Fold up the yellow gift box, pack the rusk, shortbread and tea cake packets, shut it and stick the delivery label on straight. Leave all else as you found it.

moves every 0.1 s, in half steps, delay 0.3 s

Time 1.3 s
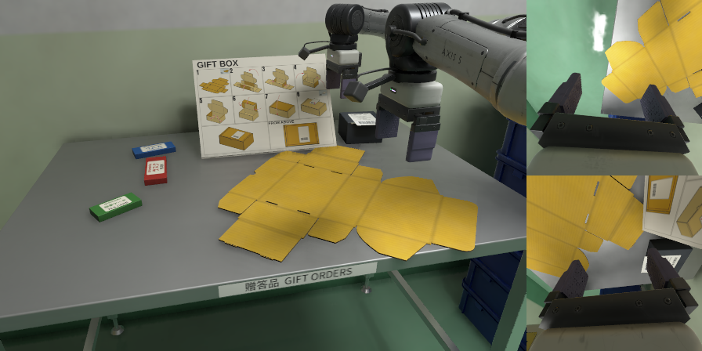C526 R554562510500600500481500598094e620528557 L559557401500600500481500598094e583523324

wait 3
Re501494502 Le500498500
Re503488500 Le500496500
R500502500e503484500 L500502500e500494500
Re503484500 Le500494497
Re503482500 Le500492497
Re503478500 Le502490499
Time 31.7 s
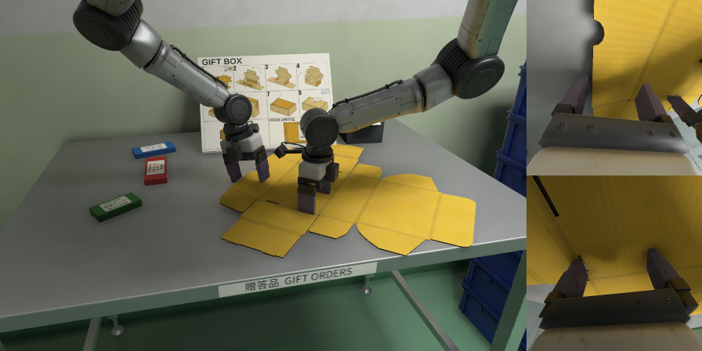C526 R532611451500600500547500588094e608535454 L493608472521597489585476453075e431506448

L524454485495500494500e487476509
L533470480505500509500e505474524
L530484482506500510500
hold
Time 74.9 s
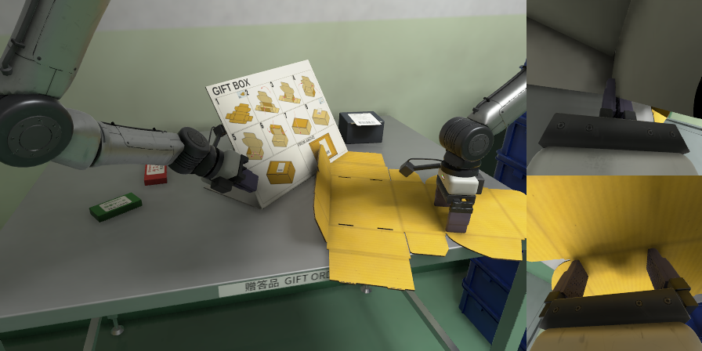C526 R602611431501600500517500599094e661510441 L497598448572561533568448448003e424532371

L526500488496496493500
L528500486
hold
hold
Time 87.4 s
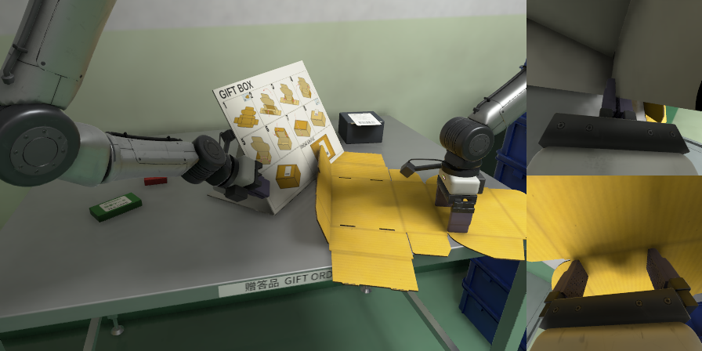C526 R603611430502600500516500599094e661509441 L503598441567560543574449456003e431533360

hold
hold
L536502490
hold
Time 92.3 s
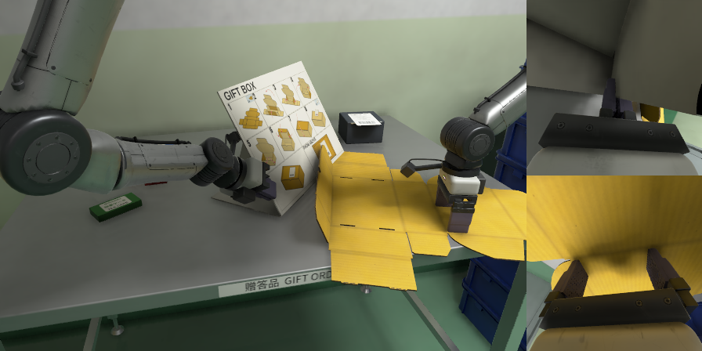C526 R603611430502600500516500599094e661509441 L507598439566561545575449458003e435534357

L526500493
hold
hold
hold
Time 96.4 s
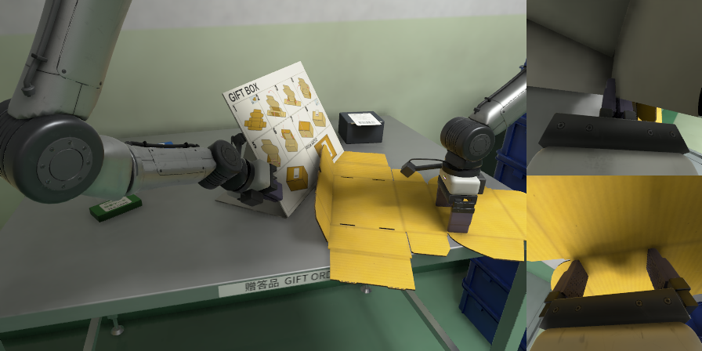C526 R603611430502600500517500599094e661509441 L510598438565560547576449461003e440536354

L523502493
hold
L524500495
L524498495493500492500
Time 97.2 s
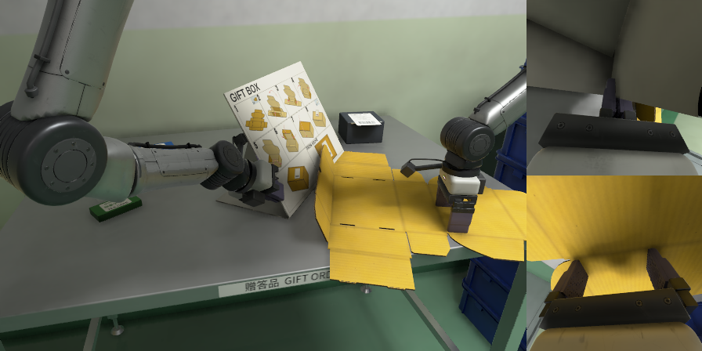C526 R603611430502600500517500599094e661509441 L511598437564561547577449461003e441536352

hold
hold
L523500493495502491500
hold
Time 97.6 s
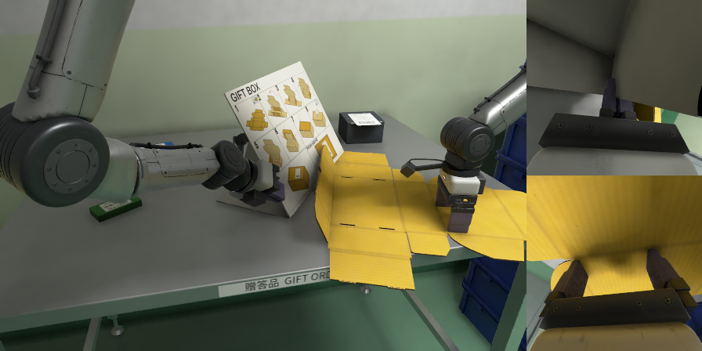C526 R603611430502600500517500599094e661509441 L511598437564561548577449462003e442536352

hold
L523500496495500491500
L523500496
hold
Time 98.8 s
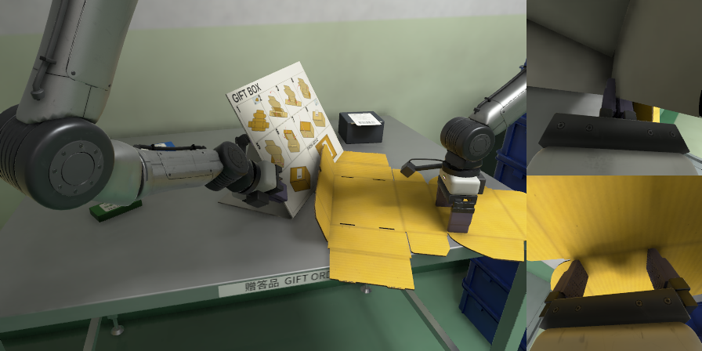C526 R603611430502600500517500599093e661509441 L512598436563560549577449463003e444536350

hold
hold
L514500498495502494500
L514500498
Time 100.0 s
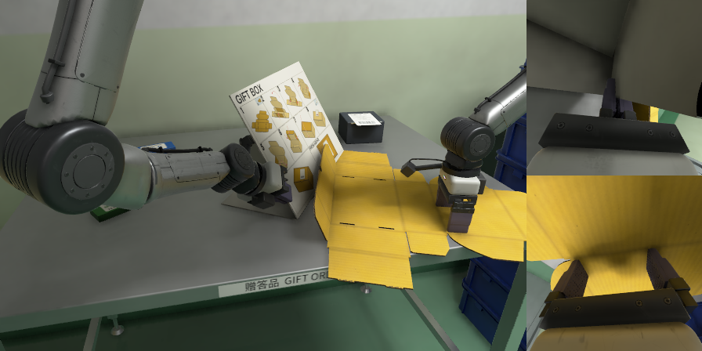C526 R603611430502600500518500598093e661510441 L515598436562560550578449464003e447537349

L507500496495504494500
L506500495
L503500495495504497500
hold
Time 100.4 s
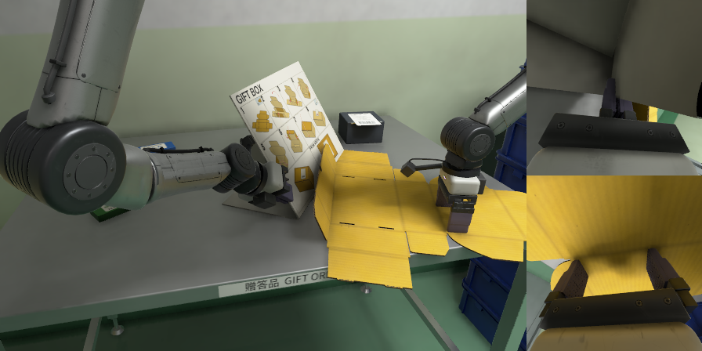C526 R603611430502600500518500598093e661510441 L515598436563559551578448465003e447537349

hold
hold
L503502495
L503502495497504497500
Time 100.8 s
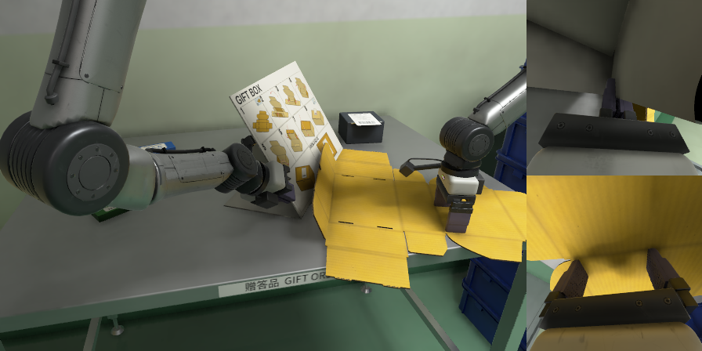C526 R602611430501600500517500599094e660510441 L516598436563559551578447466003e448537348

L503500495
hold
L502500496
L502502496497504497500
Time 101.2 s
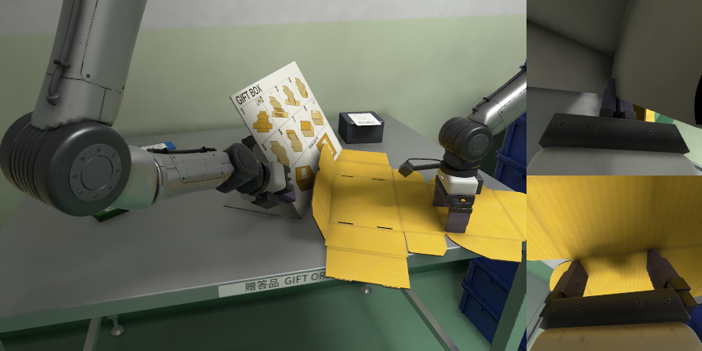C526 R602611430501600500516500599094e660510441 L517598436562560551578447467003e449537348

hold
L503500495
hold
hold
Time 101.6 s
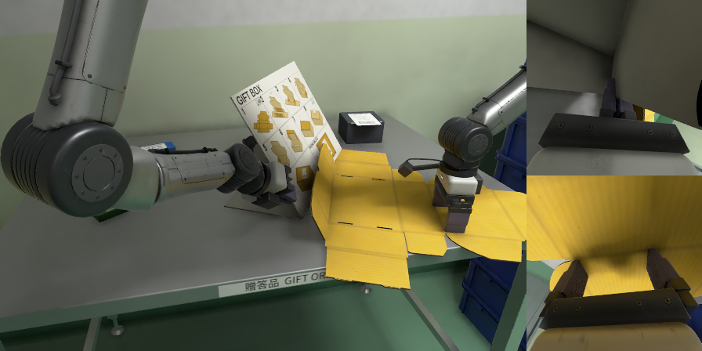C526 R601611430501600500515500599094e660510441 L517598435562560551578447467003e450537347

L503500495499504496500
hold
L503500495
hold
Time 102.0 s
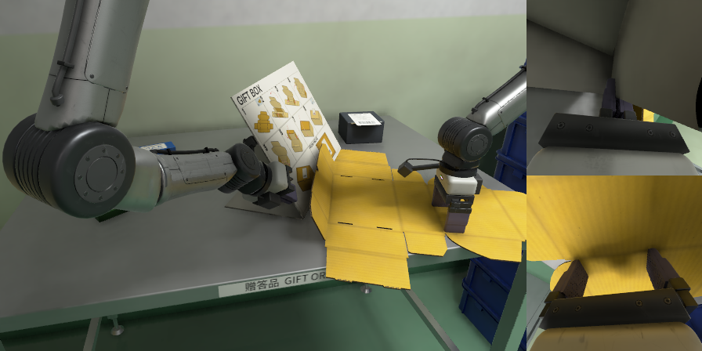C526 R601611430501600500515500599094e660510441 L517598435562560551578447467003e450537347

L503500495499504496500
hold
hold
hold
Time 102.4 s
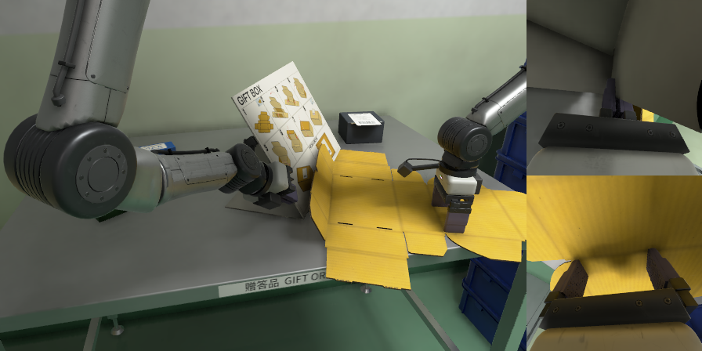C526 R601611430500600500515500599094e660510441 L517598435562560551578447468003e451537347

hold
L503500495499504496500
hold
hold
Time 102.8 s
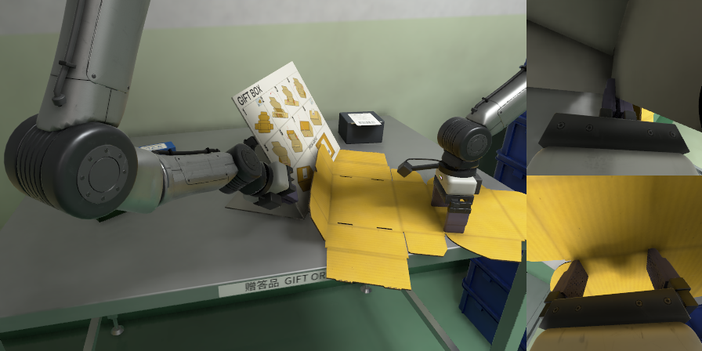C526 R601611430500600500515500599094e660510441 L518598435561560551579447468003e451537346

L502500496
hold
hold
hold
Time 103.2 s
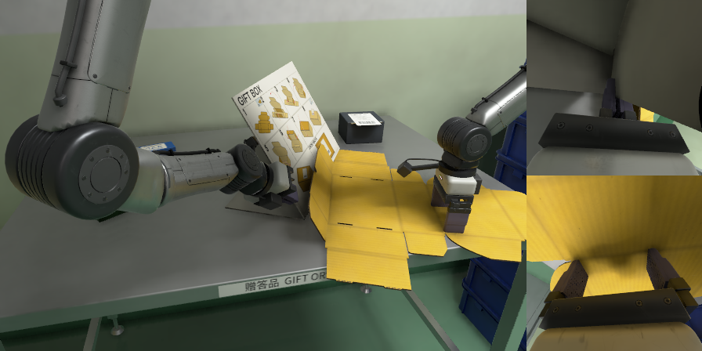C526 R601611430500600500514500599094e660510441 L518598435561560552579447468003e452537346

hold
hold
hold
hold
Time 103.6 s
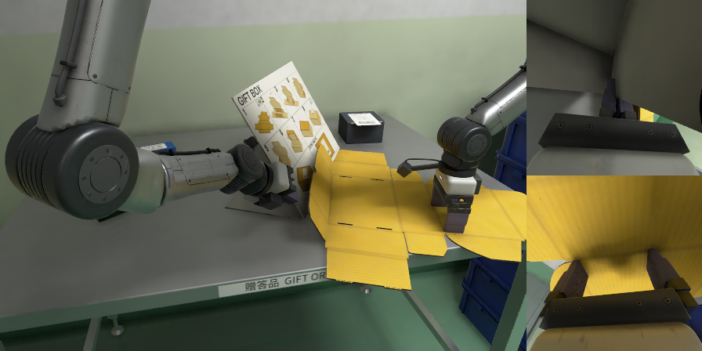C526 R601611430500600500514500599094e660510442 L518598435561560552579447468003e452537346

hold
hold
hold
hold
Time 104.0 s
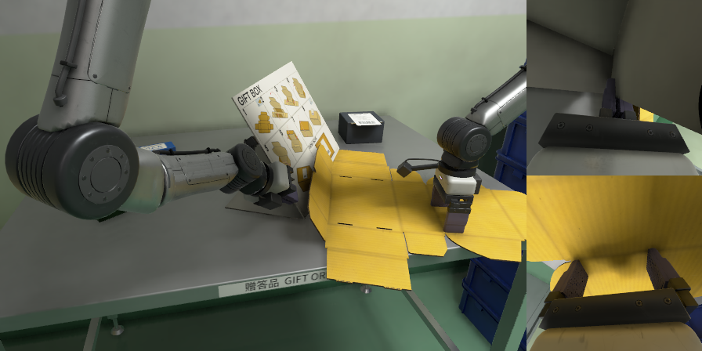C526 R601611430500600500514500599094e660510442 L518598435561560551579447468003e452537346

hold
hold
hold
hold
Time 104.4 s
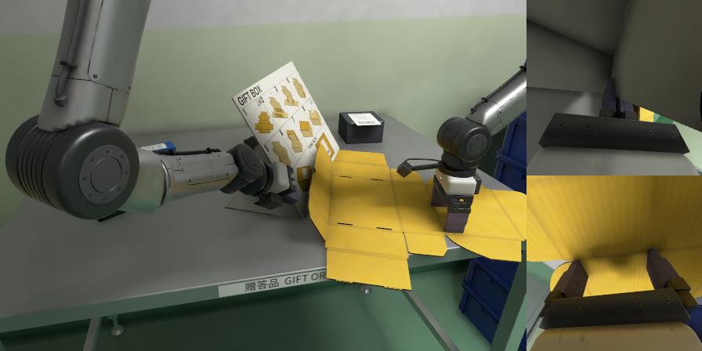C526 R601611430500600500514500599094e660510442 L518598435561560552579447468003e452537346

hold
hold
hold
hold
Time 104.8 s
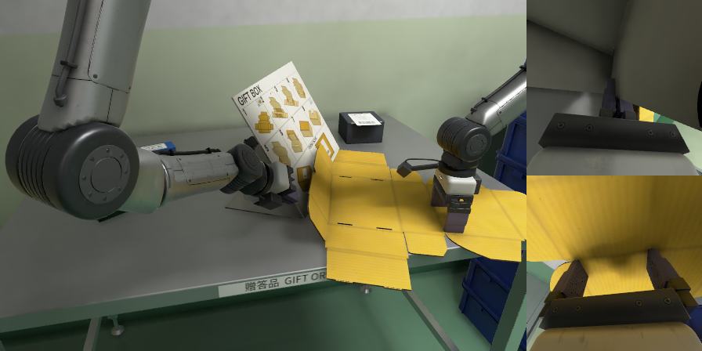C526 R601611430500600500514500599094e660510442 L518598435561560552579447468003e452537346

hold
hold
hold
hold
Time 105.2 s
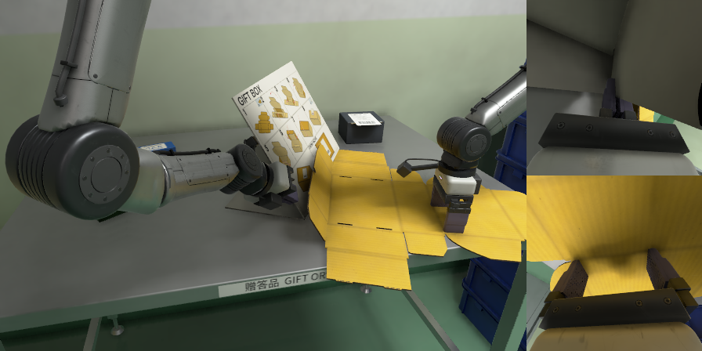C526 R601611430500600500514500599094e660510442 L518598435561560552579447468003e452537346

R497500497500500500500 L497500497500500500500
hold
hold
L501500504
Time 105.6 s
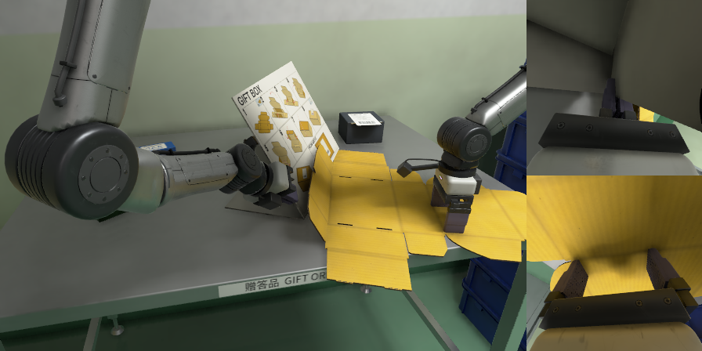C526 R601611430500600500514500599094e660510442 L518598435561560552579447468003e452537346

hold
hold
hold
hold
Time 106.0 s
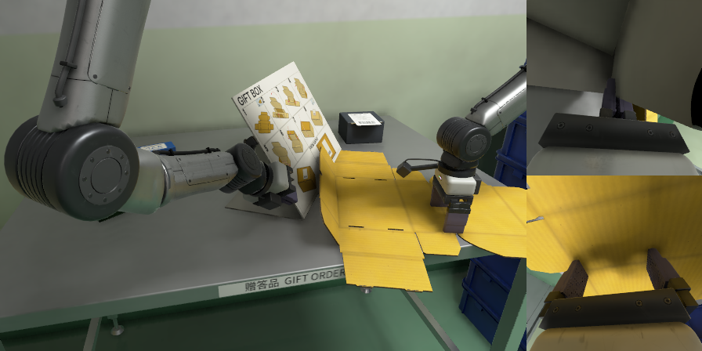C526 R600611430500600500514500599094e660510441 L517598434561561551579447469003e452537346

hold
hold
hold
hold
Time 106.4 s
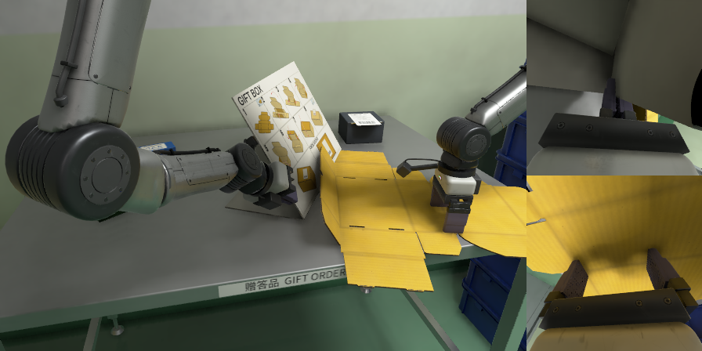C526 R600611430500600500514500599094e660510441 L517598435561561551579447469003e452537346

hold
hold
hold
hold
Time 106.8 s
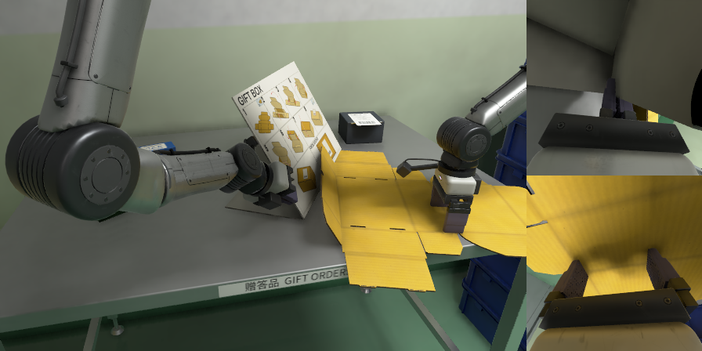C526 R600611430500600500514500599094e660510441 L517598435561561551579448469003e452537346

hold
hold
hold
hold
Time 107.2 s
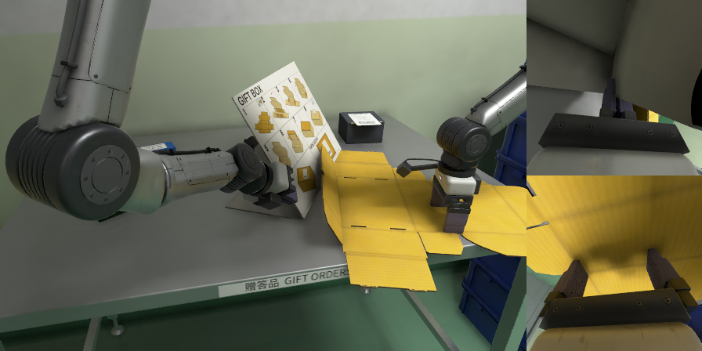C526 R600611430500600500514500599094e660510441 L517598435561561551579448469003e452537346

hold
hold
hold
hold
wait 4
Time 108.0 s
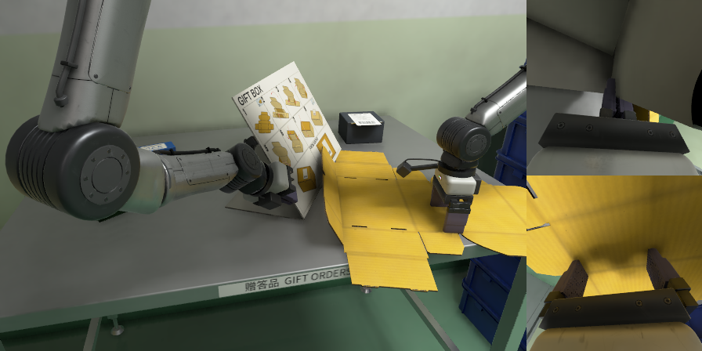C526 R600611430500600500514500599094e660510441 L517598435561561551579448469003e452537346

hold
hold
hold
hold
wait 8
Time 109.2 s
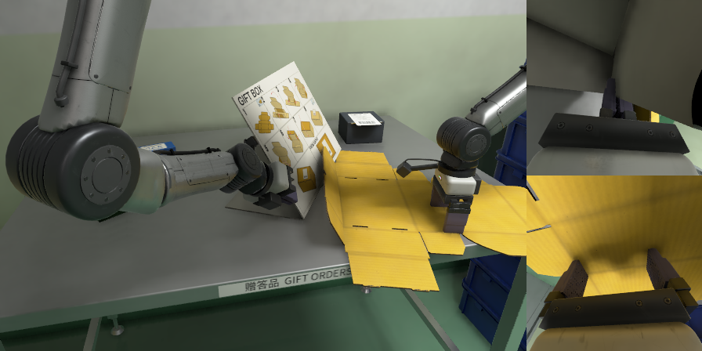C526 R600611430500600500514500599094e660510441 L517598435561561551579448469003e452537346

hold
hold
hold
hold
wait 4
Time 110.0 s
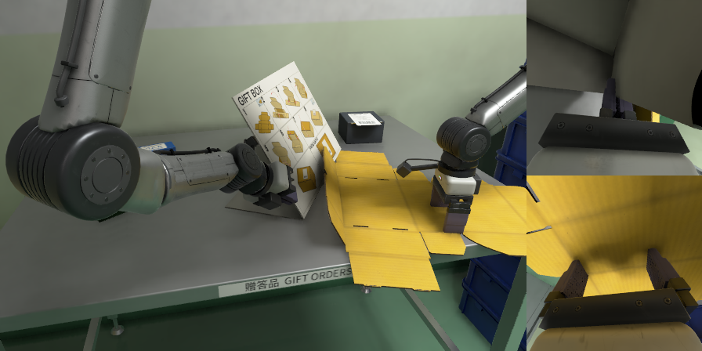C526 R600611430500600500514500599094e660510441 L517598435561561551579448469003e453537346

hold
hold
hold
hold
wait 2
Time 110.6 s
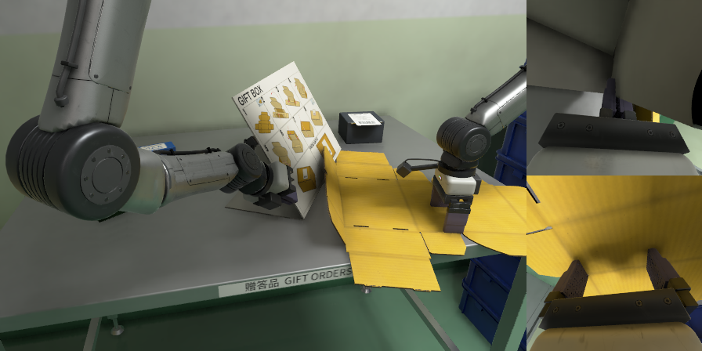C526 R600611430500600500514500599094e660510441 L517598435561561551579448469003e452537346

hold
hold
hold
hold
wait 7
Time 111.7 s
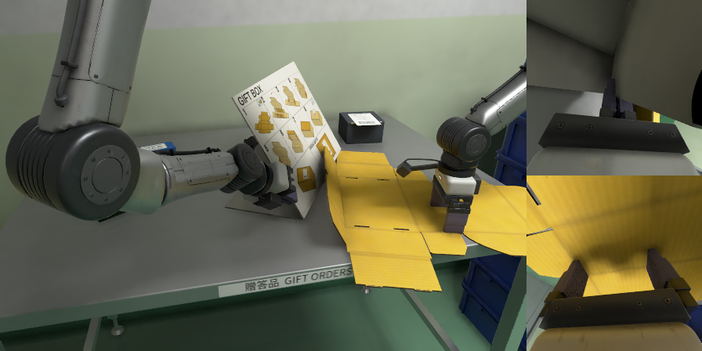C526 R600611430500600500514500599094e660510441 L517598435561561551579448469003e452537346

hold
hold
hold
hold
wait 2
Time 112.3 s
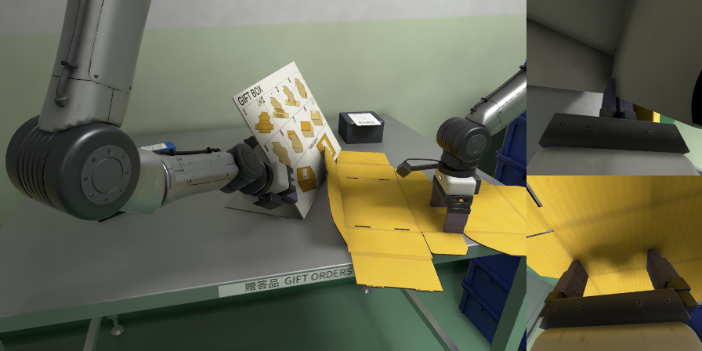C526 R600611430500600500514500599094e660510441 L517598435561561551579448469003e453537346

hold
hold
hold
hold
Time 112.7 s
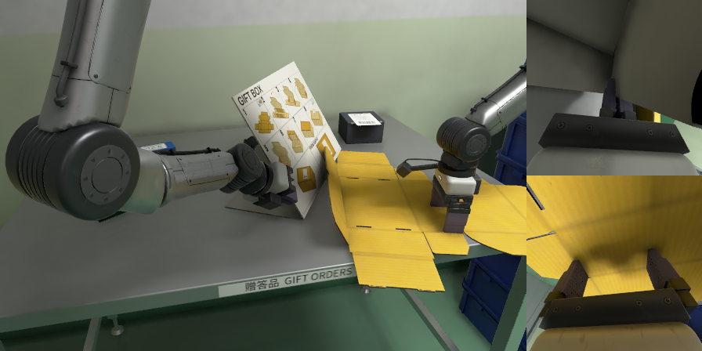C526 R600611430500600500514500599094e660510441 L517598435561561551579448469003e452537346

hold
hold
R500506500
R500512497
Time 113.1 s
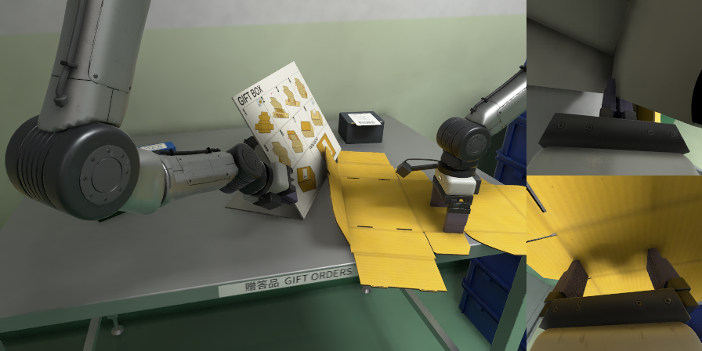C526 R600611430500600500514500599094e660510441 L517598435561561551579448468003e452537346

R499516496
R498520494
R498522494 L495500497
L489498496
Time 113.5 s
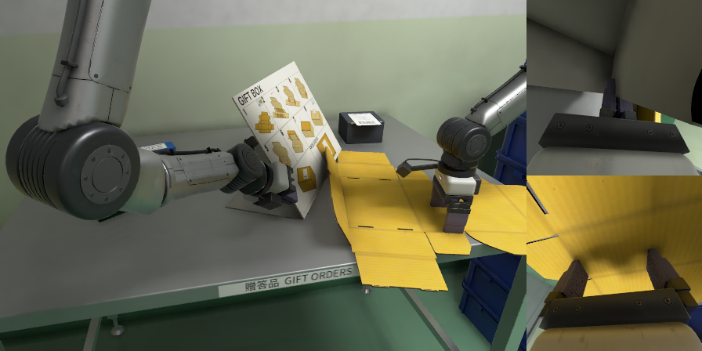C526 R600611430500600500514500599094e660510441 L517598435561561551579448469003e452537346

L485498495
L485500492
L484500490
L485500489
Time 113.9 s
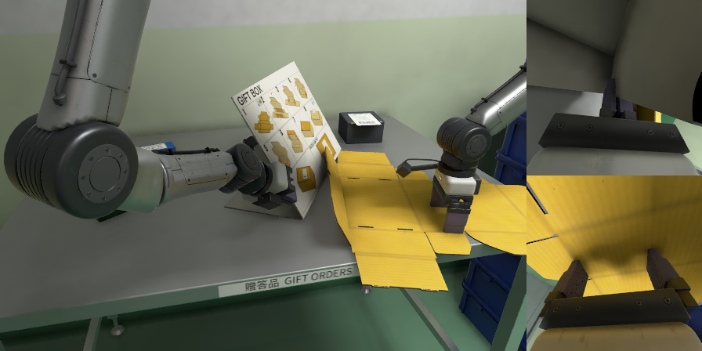C526 R600611430500600500514500599094e660511441 L517598435561560551579447468003e451537346

hold
L493500492
hold
hold
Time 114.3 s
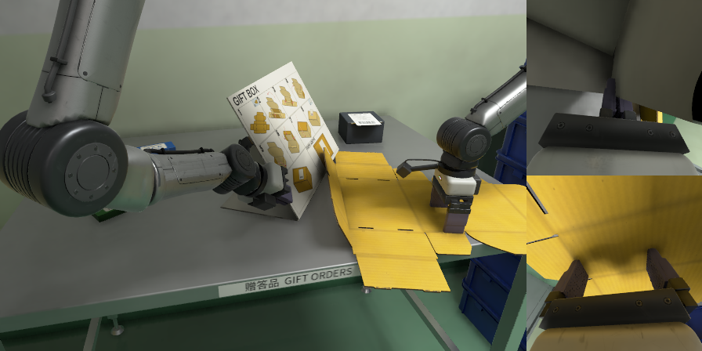C526 R600611430500600500513500599093e660511441 L515598434561560551579448468003e449536346

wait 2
L500498494
L505498490499498498500
L508498491
L508500491499498498500
